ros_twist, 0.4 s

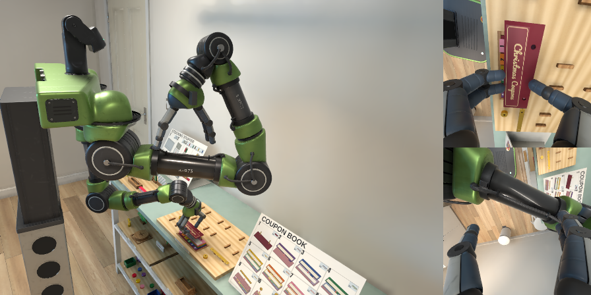R 233 -344 1449, 0 0 -100, 100 0 0, 126, tips 0 -75 146, 12 74 147, -12 74 147. L 441 20 867, 1 1 -100, 99 15 1, 34, tips 0 26 129, 12 -25 131, -12 -25 131. Base. Camera -66 -999 1707, 50 79 -35, 86 -51 6

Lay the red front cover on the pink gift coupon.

right_twist: {linear: {x: -0.001, y: 0.000, z: 0.000}, angular: {x: 0.00, y: 0.00, z: 0.00}}
right_gripper: {position: 0.126}
right_thumb: {thumb_x: 0.000, thumb_y: 0.000, thumb_z: 0.000}
right_index: {index_x: 0.000, index_y: 0.000, index_z: 0.000}
right_middle: {middle_x: 0.000, middle_y: 0.000, middle_z: 0.000}
left_twist: {linear: {x: 0.002, y: -0.017, z: -0.012}, angular: {x: 0.00, y: 0.00, z: 0.00}}
left_gripper: {position: 0.019}
left_thumb: {thumb_x: 0.000, thumb_y: 0.000, thumb_z: 0.000}
left_index: {index_x: 0.000, index_y: 0.000, index_z: 0.000}
left_middle: {middle_x: 0.000, middle_y: 0.000, middle_z: 0.000}
cmd_vel: {linear: {x: 0.000, y: 0.000}, angular: {z: 0.000}}
